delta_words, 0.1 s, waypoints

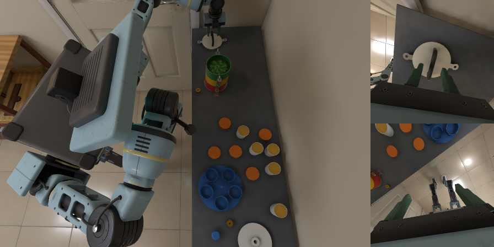R -85 649 220, 0 100 0, -37 0 -93, 110. L 109 876 876, 0 100 0, 100 0 5, 45. Base. Camera 943, -6 94 35, 100 6 0

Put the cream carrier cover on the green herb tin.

R right 0 L down 12 B500500500
